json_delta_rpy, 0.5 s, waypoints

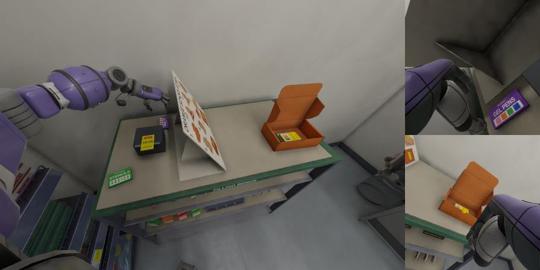R 416 -329 1088, 19 7 -98, 92 33 21, 0, tips 21 44 80, 17 48 125, 6 43 75, -10 40 66. L 579 429 1003, 33 17 -93, -59 81 -6, 60, tips 15 -9 124, 21 -85 126, 4 -84 125, -13 -85 121. Base. Head 20 46. Camera 124 28 1392, 65 24 -72, 34 -94 0

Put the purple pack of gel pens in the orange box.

{"right": {"position": {"x": -0.2, "y": 0.2, "z": 0.1}, "thumb": {"thumb_x": 0.0, "thumb_y": 0.1, "thumb_z": 0.0}, "index": {"index_x": -0.1, "index_y": -0.8, "index_z": 0.1}, "middle": {"middle_x": 0.0, "middle_y": 0.0, "middle_z": -0.1}, "ring": {"ring_x": 0.0, "ring_y": 0.0, "ring_z": -0.1}}, "left": {"position": {"x": 11.5, "y": 0.6, "z": -29.6}, "rotation": {"roll": 0.3, "pitch": -0.5, "yaw": -0.2}, "thumb": {"thumb_x": -0.1, "thumb_y": -0.2, "thumb_z": 0.0}, "index": {"index_x": -0.1, "index_y": 0.1, "index_z": 0.0}, "ring": {"ring_x": 0.0, "ring_y": -0.1, "ring_z": 0.0}}, "base": {"forward": 0.0, "left": -0.2, "turn_left": 0.0}}
